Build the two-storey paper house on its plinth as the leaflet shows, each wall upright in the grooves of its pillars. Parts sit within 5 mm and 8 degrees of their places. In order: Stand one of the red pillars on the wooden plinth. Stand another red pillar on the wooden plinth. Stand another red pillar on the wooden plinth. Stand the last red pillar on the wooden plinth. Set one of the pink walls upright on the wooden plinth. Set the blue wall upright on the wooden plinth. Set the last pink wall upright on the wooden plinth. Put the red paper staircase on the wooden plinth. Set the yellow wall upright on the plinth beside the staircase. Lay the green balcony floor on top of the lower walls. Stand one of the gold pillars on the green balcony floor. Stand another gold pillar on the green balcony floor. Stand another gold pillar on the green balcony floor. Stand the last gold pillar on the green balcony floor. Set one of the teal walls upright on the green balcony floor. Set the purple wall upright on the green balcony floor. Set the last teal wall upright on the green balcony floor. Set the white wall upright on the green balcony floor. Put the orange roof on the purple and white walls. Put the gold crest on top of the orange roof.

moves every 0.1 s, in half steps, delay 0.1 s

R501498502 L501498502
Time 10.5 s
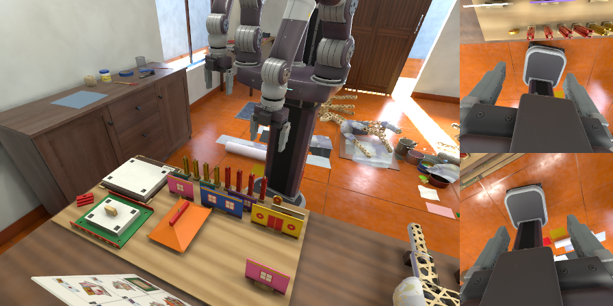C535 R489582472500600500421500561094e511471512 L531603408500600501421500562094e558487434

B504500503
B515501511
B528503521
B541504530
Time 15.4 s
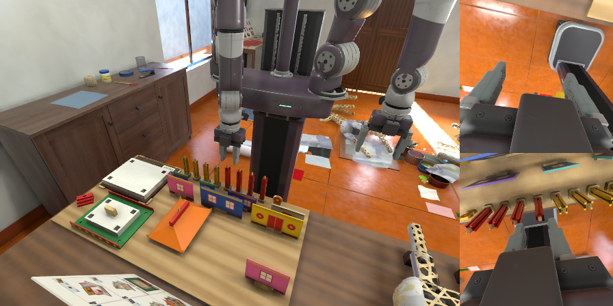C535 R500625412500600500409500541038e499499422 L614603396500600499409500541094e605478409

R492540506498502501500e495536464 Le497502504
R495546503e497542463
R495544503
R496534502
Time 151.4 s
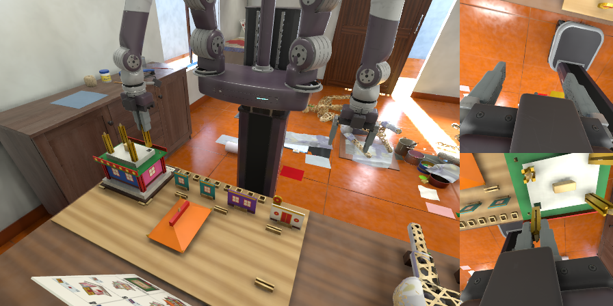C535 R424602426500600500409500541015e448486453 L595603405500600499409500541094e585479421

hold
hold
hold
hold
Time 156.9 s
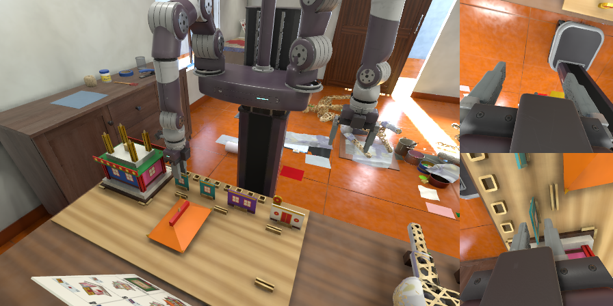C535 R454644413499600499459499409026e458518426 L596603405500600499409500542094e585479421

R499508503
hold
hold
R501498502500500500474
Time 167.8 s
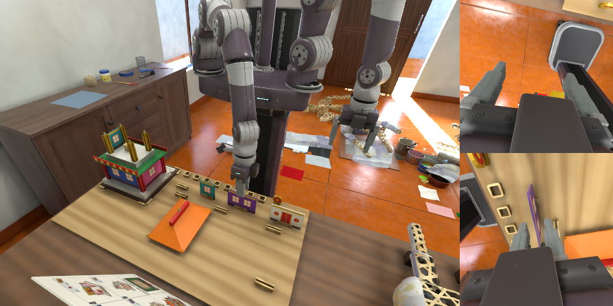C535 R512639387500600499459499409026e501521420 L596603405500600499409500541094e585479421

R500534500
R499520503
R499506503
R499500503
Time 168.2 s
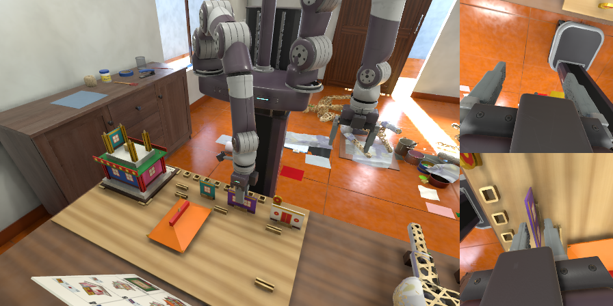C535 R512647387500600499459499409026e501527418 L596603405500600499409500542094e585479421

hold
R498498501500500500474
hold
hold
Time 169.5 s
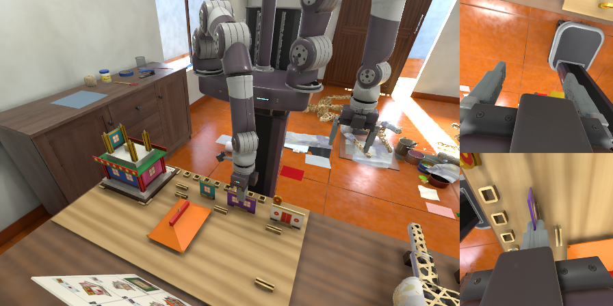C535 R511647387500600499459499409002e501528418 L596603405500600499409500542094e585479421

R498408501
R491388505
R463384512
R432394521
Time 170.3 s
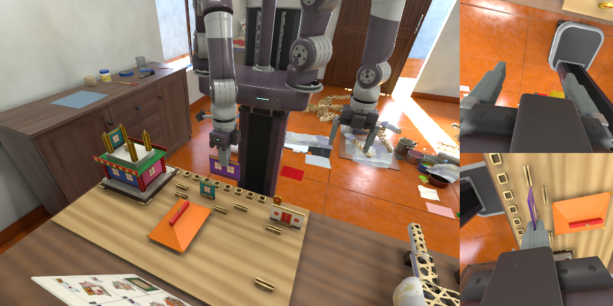C535 R491608392501600498459499409002e484491433 L596603405500600500409500542094e585479421

R387436534
R385440534
R381444536
R379446535
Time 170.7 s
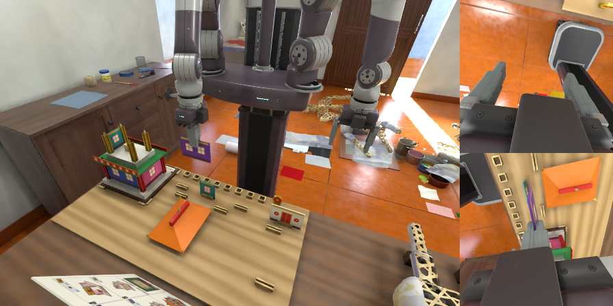C535 R467595399501600498459499409002e471482443 L596603405500600500409500542094e585479421

R381450535
R381452535
R379456535
R377460536
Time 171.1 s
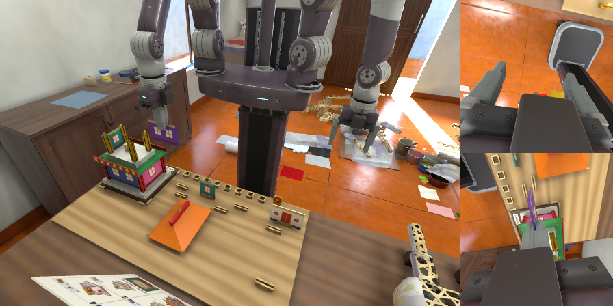C535 R445586404501600498459499409002e463478450 L596603405500600499409500542094e585479421

R374466535
R374474535
R377492536
R389512533
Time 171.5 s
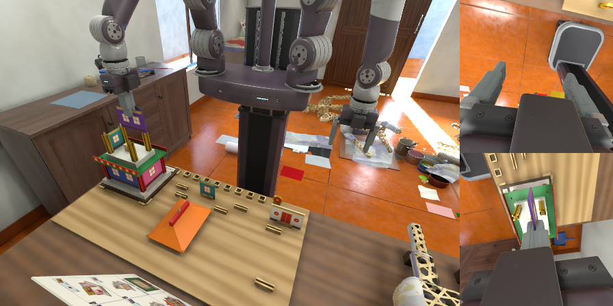C535 R419579411501600499459499409002e453478454 L596603405500600499409500542094e585479421

R428532521
R467540510
R493526504
hold
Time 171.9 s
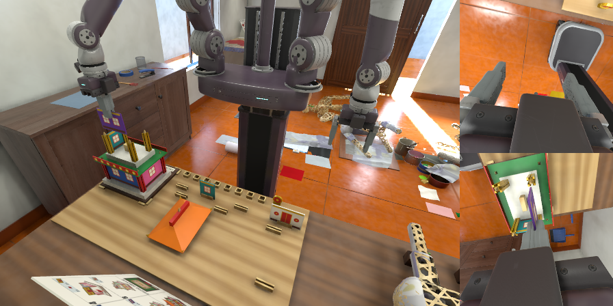C535 R403585416500600500459500409002e442484453 L595603405500600499409500541094e585479421

R502500504
R502500504500502500500
hold
hold
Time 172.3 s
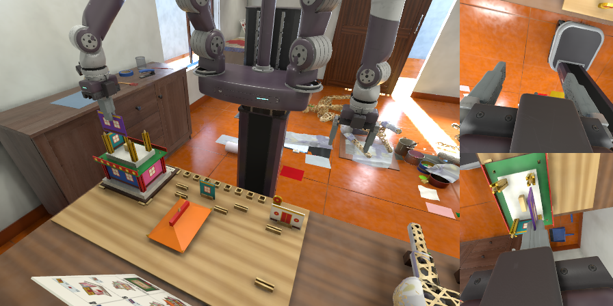C535 R403586416500600499458499409002e442484453 L596603405500600499409500541094e585479421

hold
R500502500
R500504500
R501506502
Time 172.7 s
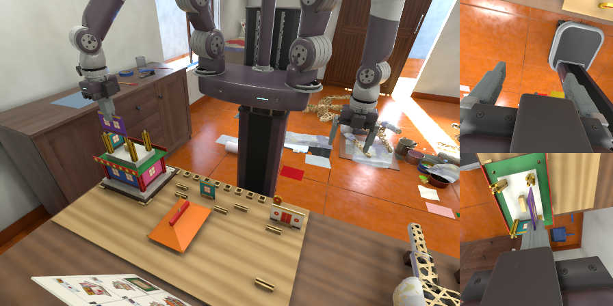C535 R403586416500600500458499409002e442484453 L596603405500600499409500542094e585479421

R501508502
R499510503
R499508503
R501508502
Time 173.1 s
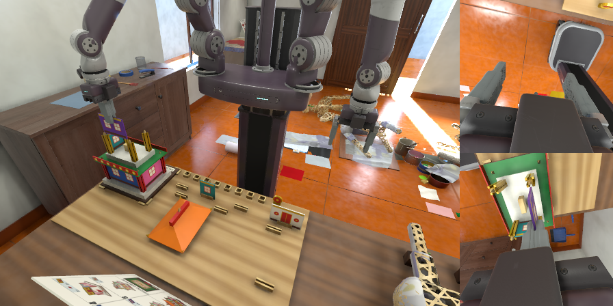C535 R403588416500600500458500409002e442485452 L596603405500600499409500542094e585479421

R501508502
R500508500
R500508500
R501508502
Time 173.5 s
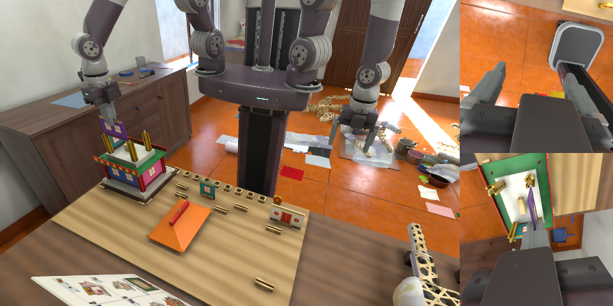C535 R403590416500600500458499409002e441486451 L596603405500600499409500542094e585479421

R501508502
hold
hold
hold
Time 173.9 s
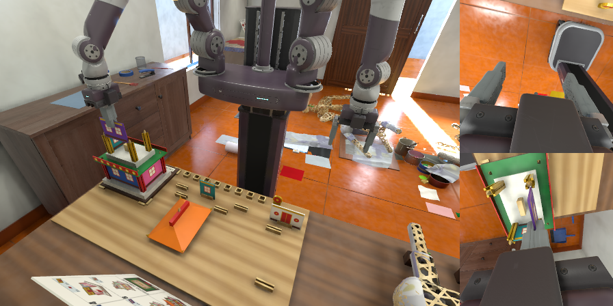C535 R403592416500600500458499409002e440487451 L596603405500600499409500542094e585479421

hold
R501518502
R501538502
R501548502
R498552501
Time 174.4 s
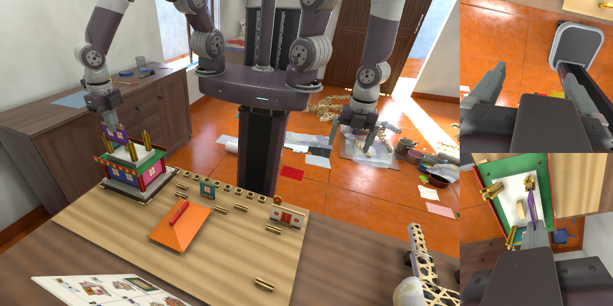C535 R403597416500600500458500409002e439489449 L596603405500600499409500542094e585479421

R501552502
R501546502
R501532502
R501518502
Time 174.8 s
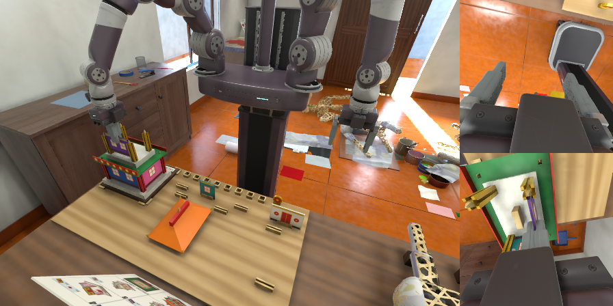C535 R403608415500600500458500409002e436496446 L596603405500600499409500542094e585479421

R501508502
R501502502500500500518
hold
hold
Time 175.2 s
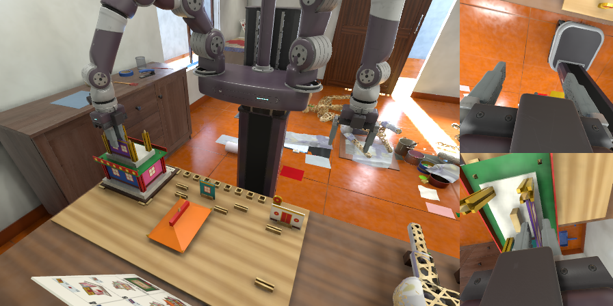C535 R403610415500600500458500409020e435498445 L596603405500600499409500542094e585479421

hold
hold
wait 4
R503498501
hold
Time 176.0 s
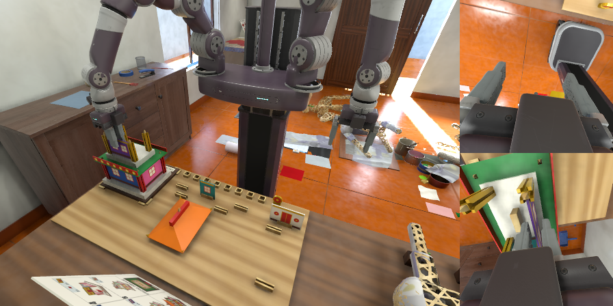C535 R403610415500600500458500409020e435498445 L596603405500600499409500542094e585479421

hold
hold
R501472502
R504446503
R520420499
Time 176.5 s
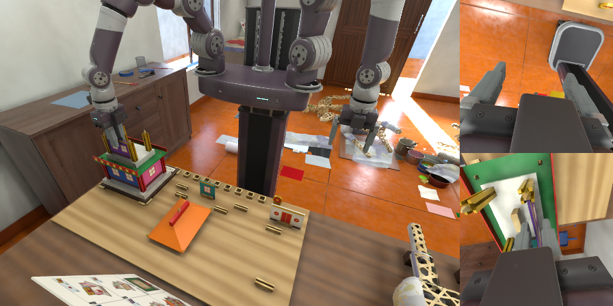C535 R403608415500600500458500409020e436496446 L595603405500600499409500542094e585479421

R542414494
R580446486
R613492480502498499503
R626526478
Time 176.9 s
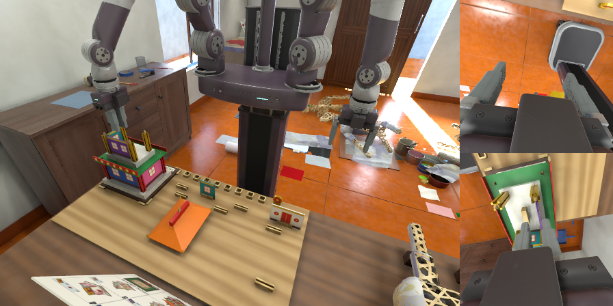C535 R412593414499600499458499409020e445485450 L596603405500600499409500542094e585479421

R623542477499500498500
R620552479
R618558480499500498503
R614564482
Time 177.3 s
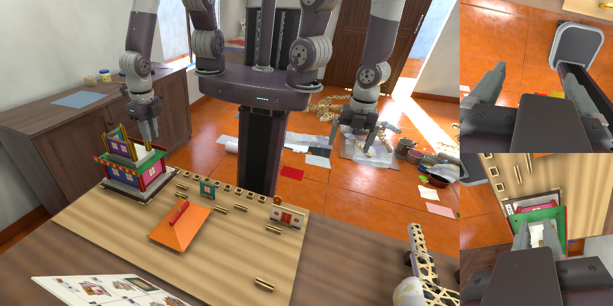C535 R441603408499600500458499409026e459488441 L596603405500600499409500542094e585479421

R614570482
R610574482
R604578483
R596588485
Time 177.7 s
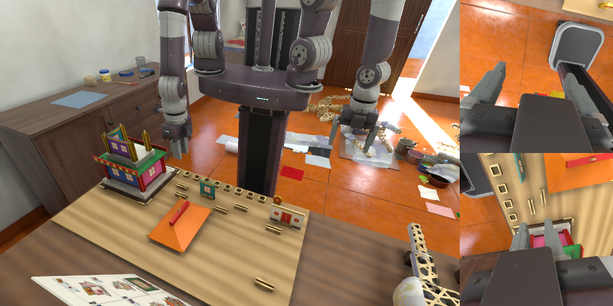C535 R465618404499600500458500409026e471498430 L596603405500600499409500542094e585479421

R580590486
R554578492
R530558498
R512532501496498497500
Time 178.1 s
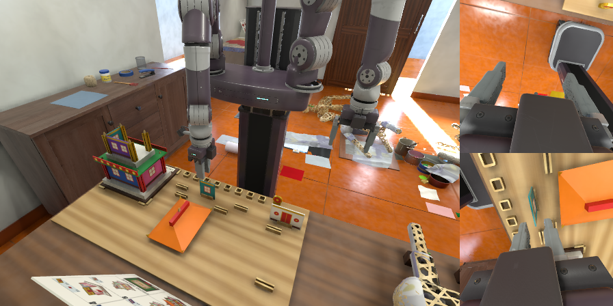C535 R479634402499600500458500409026e479510423 L596603405500600499409500542094e585479421

hold
R501500502
hold
R501502502500500500500
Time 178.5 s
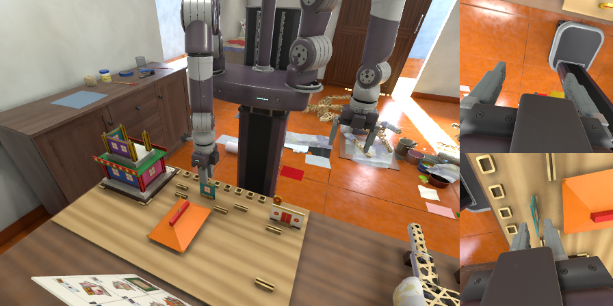C535 R480638401500600499459499409026e480514422 L596603405500600499409500542094e585479421

R500516500
R500532500
R499538503
R498534501
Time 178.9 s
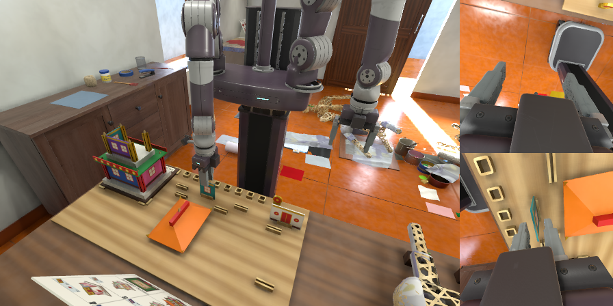C535 R480643401500600500459500409026e480519420 L596603405500600499409500542094e585479421

R498522501
hold
hold
R499498503
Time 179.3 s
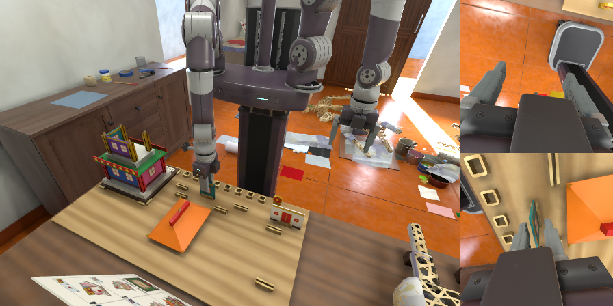C535 R480647401500600499459500409026e480522419 L596603405500600499409500542094e585479421

hold
R499500503500500500474
hold
hold
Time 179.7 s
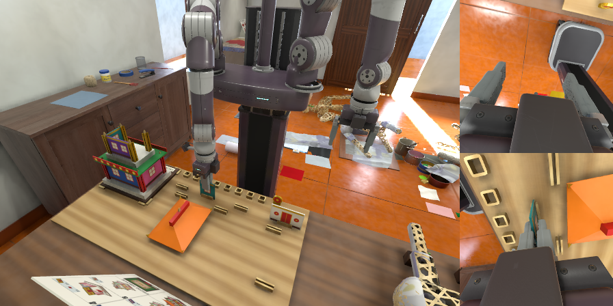C535 R480647401500600499459499409002e480522419 L596603405500600499409500542094e585479421

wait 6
R497498504
hold
hold
hold
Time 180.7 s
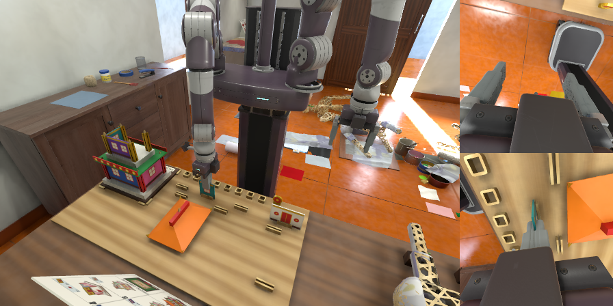C535 R480647401500600499459499409002e480522419 L596603405500600499409500542094e585479421

R499474503
R497448504500502500500
R478420509500516500500
R455402514500534500500
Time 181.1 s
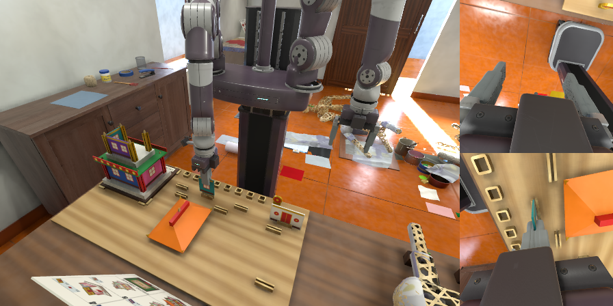C535 R480640402500600499457499410002e480517421 L596603405500600500409500542094e585479421

R436396520502548499500
R424398523502556499500
R419400526503562501500
R417406527503562501500
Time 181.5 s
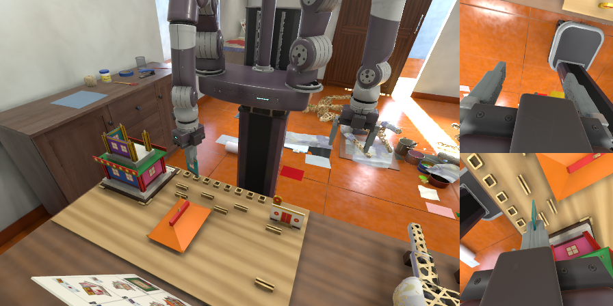C535 R464615406500600498425499434002e469494434 L596603405500600500409500542094e585479421

R414410526503564501500
R416416525503564501500
R415418523501564502500
R414422526503564501500
